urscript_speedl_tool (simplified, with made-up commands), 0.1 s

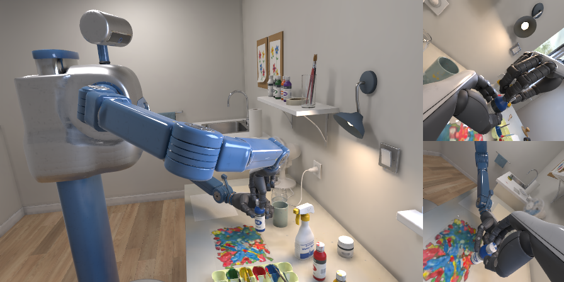R 161 546 1045, 0 100 0, -12 0 99, 40, tips 22 35 176, 34 96 178, 9 96 177, -14 57 94, -30 55 85. L 158 608 1052, 7 3 -100, -100 -1 -7, 34, tips 21 -41 176, 33 -96 178, 9 -97 178, -14 -61 79, -31 -59 72. Camera 754, -2 26 97, 100 7 0

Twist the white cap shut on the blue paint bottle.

right: speedl(in_tool([-0.002, 0.002, 0.008, 0.00, 0.00, 0.00]), a=5)
right: rq_move(194)
right: set_thumb([0.000, 0.000, 0.000])
right: set_index([0.000, 0.000, 0.000])
right: set_middle([0.000, 0.000, 0.000])
right: set_ring([0.000, 0.000, 0.000])
right: set_little([0.000, 0.000, 0.000])
left: speedl(in_tool([0.000, 0.000, 0.000, 0.00, 0.00, 0.00]), a=5)
left: rq_move(219)
left: set_thumb([0.000, 0.000, 0.000])
left: set_index([0.000, 0.000, 0.000])
left: set_middle([0.000, 0.000, 0.000])
left: set_ring([0.000, 0.000, 0.000])
left: set_little([0.000, 0.000, 0.000])
